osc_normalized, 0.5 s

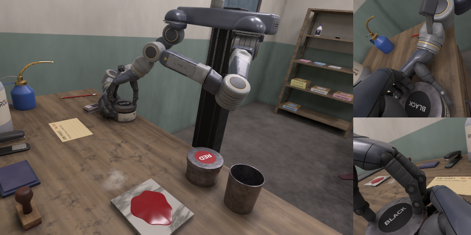R 518 -45 911, -11 85 -51, 96 23 18, 86, tips 16 -21 119, 21 81 126, 4 79 126, -12 74 121, -27 77 109. L 498 -41 959, 0 0 -100, -53 85 0, 65, tips 15 -7 124, 21 -87 125, 4 -88 125, -13 -88 122, -27 -90 109. Camera 966 652 1280, -69 -60 -41, -69 71 11

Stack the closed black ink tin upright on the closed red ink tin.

[-0.001, 0.006, 0.019, 0.000, 0.000, 0.000, -0.48, -0.014, 0.025, 0.003, -0.001, -0.024, -0.010, -0.003, -0.015, -0.004, 0.000, -0.039, -0.006, 0.000, 0.000, 0.000, -0.061, 0.426, 0.417, 0.001, 0.002, 0.187, -0.92, -0.006, 0.098, -0.008, 0.004, -0.103, -0.007, -0.001, -0.105, -0.002, 0.000, -0.088, 0.000, 0.000, -0.077, -0.036]
